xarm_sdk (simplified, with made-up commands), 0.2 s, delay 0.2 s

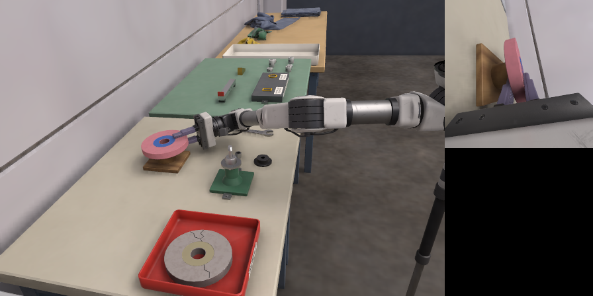R 990 -126 934, 86 51 -7, 6 3 100, 20. Base. Camera 699 854 1467, 13 -86 -50, -99 -11 -7
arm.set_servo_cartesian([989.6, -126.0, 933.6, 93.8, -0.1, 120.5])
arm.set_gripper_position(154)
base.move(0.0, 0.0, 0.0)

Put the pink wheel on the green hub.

arm.set_servo_cartesian([949.6, -106.7, 995.4, 92.0, 0.3, 119.1])
arm.set_gripper_position(0)
base.move(-0.1, 0.1, 0.0)
